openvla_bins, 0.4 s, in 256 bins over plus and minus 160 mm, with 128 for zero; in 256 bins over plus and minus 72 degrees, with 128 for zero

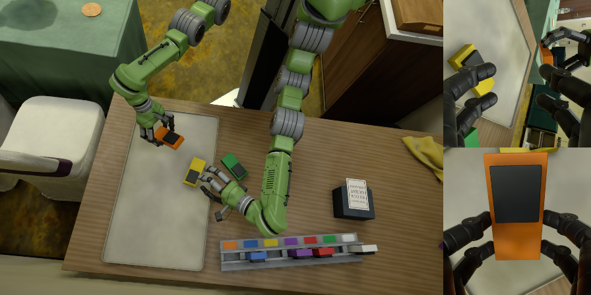R -209 -48 921, 20 54 82, -54 76 -36, 46, tips 19 -31 146, 18 31 146, -18 31 146, -18 -31 146. L -52 107 859, -76 -40 52, -12 -69 -71, 43, tips 19 30 146, 18 -30 146, -18 -30 146, -18 30 146. Base. Camera 981, 10 -37 -92

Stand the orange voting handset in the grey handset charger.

128 128 128 128 128 128 62 128 128 128 128 128 128 128 128 128 128 128 128 84 69 141 155 126 135 88 128 128 128 128 128 128 128 128 128 128 128 128 128 128 128
